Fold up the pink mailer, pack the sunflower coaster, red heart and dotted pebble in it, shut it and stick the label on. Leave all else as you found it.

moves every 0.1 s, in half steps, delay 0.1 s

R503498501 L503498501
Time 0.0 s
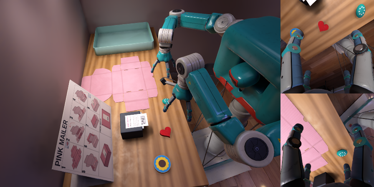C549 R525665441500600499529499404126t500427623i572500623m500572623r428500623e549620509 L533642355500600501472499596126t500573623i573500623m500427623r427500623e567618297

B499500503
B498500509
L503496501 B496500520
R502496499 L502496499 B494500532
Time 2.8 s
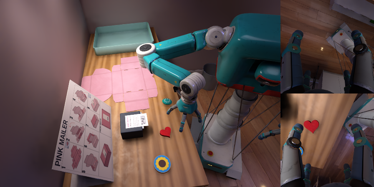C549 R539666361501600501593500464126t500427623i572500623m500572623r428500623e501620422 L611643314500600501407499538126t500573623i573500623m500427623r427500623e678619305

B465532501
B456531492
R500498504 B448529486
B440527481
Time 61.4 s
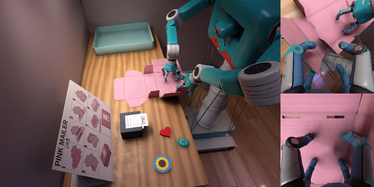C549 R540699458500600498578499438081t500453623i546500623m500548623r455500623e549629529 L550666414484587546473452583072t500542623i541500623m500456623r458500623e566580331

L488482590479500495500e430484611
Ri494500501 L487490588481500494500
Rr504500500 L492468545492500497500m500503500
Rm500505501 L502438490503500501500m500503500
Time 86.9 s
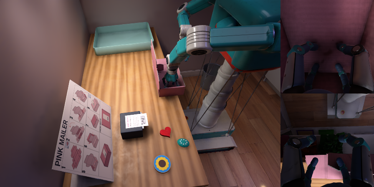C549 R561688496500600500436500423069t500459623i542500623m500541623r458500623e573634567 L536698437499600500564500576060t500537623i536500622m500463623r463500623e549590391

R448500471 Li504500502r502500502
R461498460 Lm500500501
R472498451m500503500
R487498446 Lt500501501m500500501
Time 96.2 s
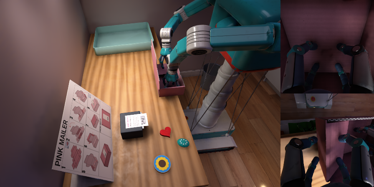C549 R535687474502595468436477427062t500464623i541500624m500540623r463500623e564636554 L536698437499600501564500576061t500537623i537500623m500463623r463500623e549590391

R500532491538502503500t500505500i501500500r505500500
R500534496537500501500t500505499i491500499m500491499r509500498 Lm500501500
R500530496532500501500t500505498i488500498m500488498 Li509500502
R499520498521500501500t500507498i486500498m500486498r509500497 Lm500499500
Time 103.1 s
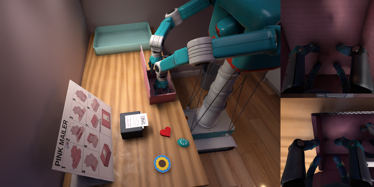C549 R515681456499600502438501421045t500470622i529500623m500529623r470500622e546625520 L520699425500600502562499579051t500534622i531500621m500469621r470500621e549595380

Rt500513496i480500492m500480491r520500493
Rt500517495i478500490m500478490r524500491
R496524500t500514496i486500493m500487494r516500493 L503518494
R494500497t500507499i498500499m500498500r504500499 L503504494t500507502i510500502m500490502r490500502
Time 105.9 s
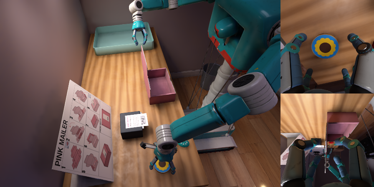C549 R491644481509577437578455456049t500469624i532500623m500532624r468500623e548611553 L512689316500600500448500586115t500564623i565500624m500436624r436500624e571594326

hold
L500496500500498500500
L500498500
hold
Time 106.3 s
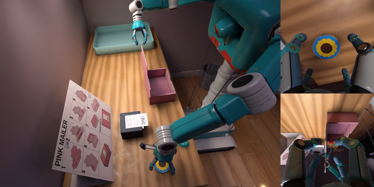C549 R491644481509577437578455456049t500469624i532500623m500532624r468500623e548611553 L512689316500600500447500585115t500564623i565500624m500436624r436500624e571594326

R505496502
hold
hold
L502502499t500499500
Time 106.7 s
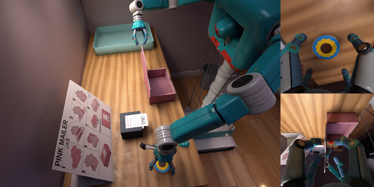C549 R492644481509577437578455456049t500469624i532500623m500532624r468500623e548611553 L512689316500600500447500585115t500564623i565500624m500436624r436500624e571594326

L499522498t500489500i492500500m500508500r508500500
L496542497t500487500i489500500m500511500r511500500
L499546498i490500500m500511500r511500500
L501536497t500495500i490500500m500511500r510500500
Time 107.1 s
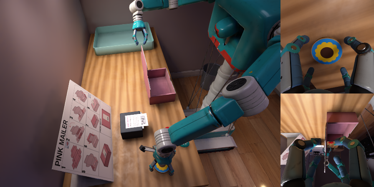C549 R492644481509577437578455456049t500469624i532500623m500532624r468500623e548611553 L511697315500600500447500585094t500552623i556500624m500445624r445500624e570601329

L500518500t500497500i490500500m500511500r511500500
Lt500497500i490500500m500511500r511500500
Lt500495500i489500500m500511500r511500500
Lt500493500i489500500m500512500r512500500
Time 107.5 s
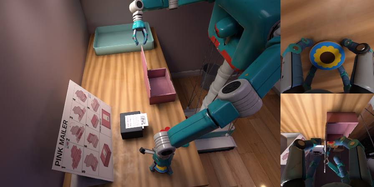C549 R492644481509577437578455456049t500469624i532500623m500532624r468500623e548611553 L511699315500600500447500585077t500548623i546500624m500458624r456500624e569604331

Lt500492500i497500500m500504500r501500500
Lt500501500i496500499m500505499r505500499
Lt500496499i488500498m500512497r512500497
Lt500491499i481500497m500519496r519500496
Lt500490499m500518496
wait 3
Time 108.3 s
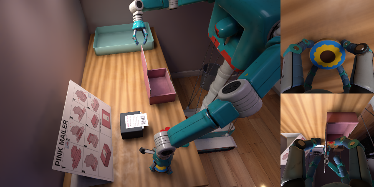C549 R492644481509577437578455456049t500469624i532500623m500532624r468500623e548611553 L511699315500600500447500585074t500547623i545500623m500459623r458500623e569604331

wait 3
L503496501
L504476500
L504458500
L502464499
L501484502
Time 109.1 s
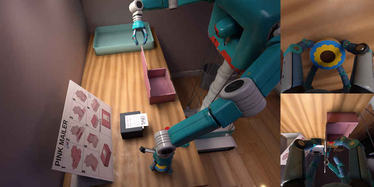C549 R492644481509577437578455456049t500469624i532500623m500532624r468500623e548611553 L511694315500600500447500585074t500547623i545500623m500459623r458500623e570599328

hold
hold
L508456525500508500500e505442488
L517418550500514500500
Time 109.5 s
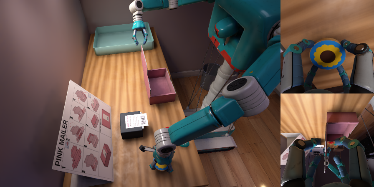C549 R492644481509577437578455456049t500469624i532500623m500532624r468500623e548611553 L511693316500600500448500585074t500547623i545500623m500459623r458500623e570594327

L523408565500518500500
L527428574500522500500
L528458589500526500500
L531486603502530499500
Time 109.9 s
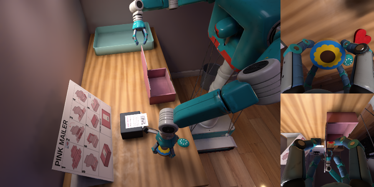C549 R492644481509577437578455456049t500469624i532500623m500532624r468500623e548611553 L517675333499600499464500593074t500547623i545500623m500459623r458500623e573576324

L533498611502532499500
L534498613502532499500
L534496609500530500500e470476538
L533496611500532500500
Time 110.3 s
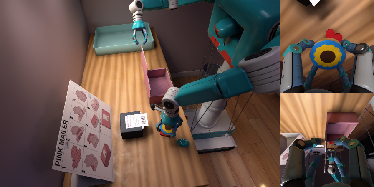C549 R492644481509577437578455456049t500469624i532500623m500532624r468500623e548611553 L523676354500600500485500599074t500547623i545500623m500459623r458500623e569571330

L528496610500532500500i482501497r518501496
L521498609502530499500i482501497r518501496
L501498610502530499500i482501497r518501496
L484496612500528500500i482501497r517501497
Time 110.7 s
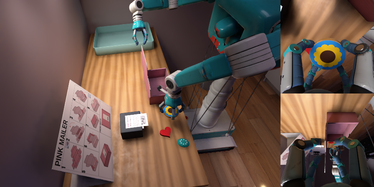C549 R492644481509577437578455456049t500469624i532500623m500532624r468500623e548611553 L528676378500600500508500600074t500547623i545500623m500459623r458500623e560570342

L477496611500526500500i482502497r517502497e458510583
L475496612500528500500i482502497r517502497e461518586
L475496612500528500500i482502497r518502497e468524582
L477498611501526502500i482502497r518502497e474524584
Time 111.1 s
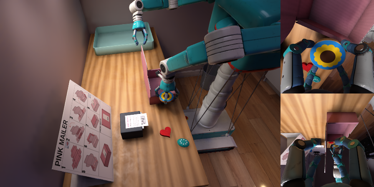C549 R492644481509577437578455456049t500469624i532500623m500532624r468500623e548611553 L523675403500600500529500596074t500547623i545500623m500460623r458500623e552574360

L476498610501526502500i482502497r518502496
L477498611500528500500i482502497r518502496
L478496613500528500500i482502497r518502496
L478500609501526502500i482502497r517502497
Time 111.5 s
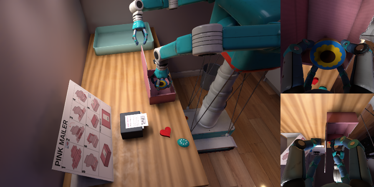C549 R492644481509577437578455456049t500469624i532500623m500532624r468500623e548611553 L518676427500600500548500588074t500547623i545500623m500460623r458500623e549581379

L481518593501522502500i482502497r517502497
L486540573501516502500i482502497r517502497
L490572546501510502500i482502497r518502497
R502496499 L493592522i482502497r518502497
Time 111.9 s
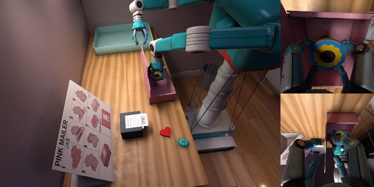C549 R492644481509577437578455456049t500469624i532500623m500532624r468500623e548611553 L514685447500600500560500580074t500547623i545500623m500460623r458500623e550595395

L499572507i482502497r518502497
L501540502i482502497r518502496
L499524498i482502497r518502496
L502520499i482502497r518502496
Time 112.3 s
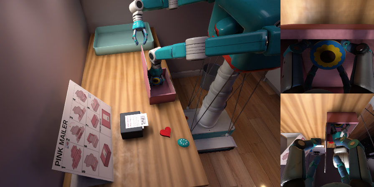C549 R492644481509577437578455456049t500469624i532500623m500532624r468500623e548611553 L513696448500600500561500580074t500547623i545500623m500460623r458500623e554606400

L502512499i482502497r517502497
Li482502497r517502497
Li483503498r518503497
Li483503498r518503497
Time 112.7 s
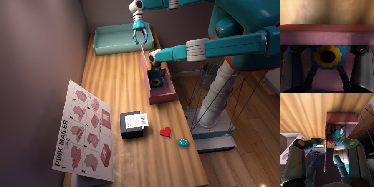C549 R492644481509577437578455456049t500469624i532500623m500532624r468500623e548611553 L513698448499600500560500580074t500547623i545500623m500460623r458500623e554607400

Lt500493500i487502499m500513498r513502498
Lt500498500i495501500m500504500r505501500
Lt500501500i501500500m500499500r499500500
Lt500502500i502500500m500498500r498500500
Lt500503500i503500500m500497500r497500500
Lt500504500i504500500m500496500r495500500
Lt500511500i513500500m500482500r484500500
Lt500511500i518500500m500476499r477500500
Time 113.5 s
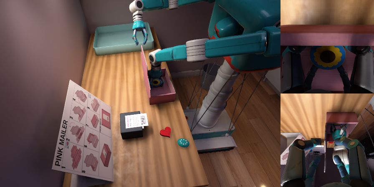C549 R492644481509577437578455456049t500469624i532500623m500532624r468500623e548611553 L513698448499600500560500580082t500552623i548500623m500456623r455500623e554607400

Li519500499m500475498r477500499
Lt500503500i509500499m500486498r482500497
L504500498500500500500i500500499m500500499r489500497
Li497500500m500506501r502500500
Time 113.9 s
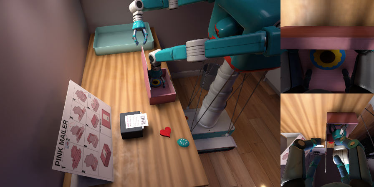C549 R492644481509577437578455456049t500469624i532500623m500532624r468500623e548611553 L513698448499600500560500580116t500561623i565500623m500432622r431500622e554607400

Li496500501m500506501r508500502
L503500501t500499500
L503496501i495500501m500504501
L503480501t500491502i484500502m500515502r514500503
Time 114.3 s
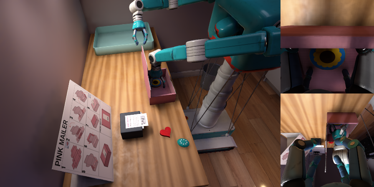C549 R492644481509577437578455456049t500469624i532500623m500532624r468500623e548611553 L513698448500600501560500580111t500562623i563500623m500438623r437500623e554607400

L503458496t500483502i473500501m500526501r525500502
L506432481t500501500i503500500m500497500r499500500
L514414461i512500499r491500498
L519412445500496500500e479406430
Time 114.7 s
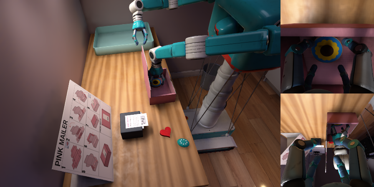C549 R492644481509577436578455456049t500469624i532500623m500532624r468500623e548611553 L514688445499600500561500580091t500554625i550500625m500450625r448500625e550594392

L522422430499490498500t500504499e490410424
L529452404499486498500m500497499
L534482383500484500500
L537498372500484500500
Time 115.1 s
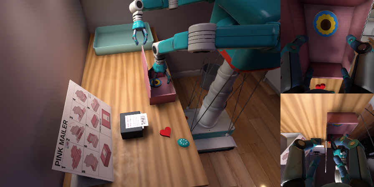C549 R492644481509577436578455456049t500469624i532500623m500532624r468500623e548611553 L519675427499600500554501584109t500561623i561500624m500439624r439500623e549578372

L537498372501482497500
L537498372501482497500e530468403
L533498372499482498500
L514496371500482500500
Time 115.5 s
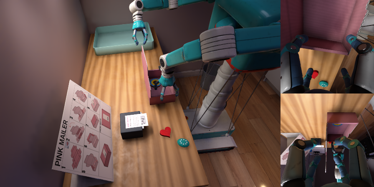C549 R492644481509577437578455456049t500469624i532500623m500532624r468500623e548611553 L526675399499600501543500590109t500561623i561500624m500439623r439500623e556571351

L493500370500482500500
L482508371499484498500
L482518379499486498500
L483550394500490500500
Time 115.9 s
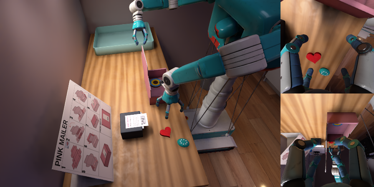C549 R492644481509577437578455456049t500469624i532500623m500532624r468500623e548611553 L524677371500600501531499595109t500561623i561500624m500439623r439500623e565573334

L487574414
L492554450498498501500e498542496
L498518483e494514505
hold
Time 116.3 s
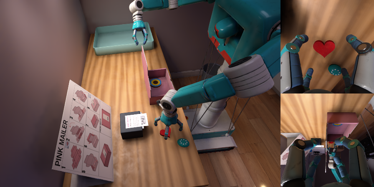C549 R491644481509577437578455456049t500469624i532500623m500532624r468500623e548611553 L521689356500600500527500596109t500561623i561500624m500439623r439500623e566582332

hold
hold
hold
hold
